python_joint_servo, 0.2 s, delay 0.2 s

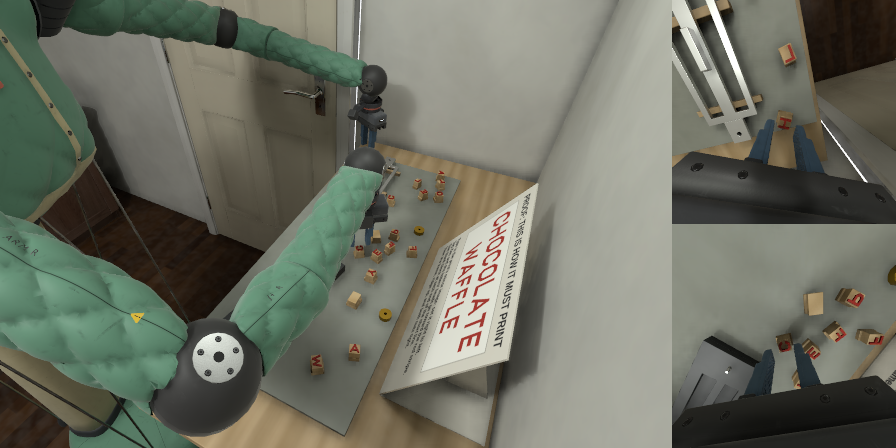R joints 63 17 -84 90 -117 87 -29, 729 107 66, 0 0 -100, 98 20 0, 28. L joints 45 63 -57 90 70 -81 60, 755 557 71, 0 1 -100, -61 80 1, 28. Torso joints 870. Base. Camera 697 -542 709, -3 74 -67, 100 5 1
right.servo_j([1.091, 0.293, -1.473, 1.579, -2.035, 1.523, -0.498])
right.gripper.move(0.028)
left.servo_j([0.779, 1.094, -1.000, 1.565, 1.223, -1.413, 1.049])
left.gripper.move(0.028)
torso.move(0.870)
base.move(0.000, 0.000, 0.000)

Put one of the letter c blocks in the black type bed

right.servo_j([1.068, 0.285, -1.492, 1.542, -2.056, 1.486, -0.518])
right.gripper.move(0.013)
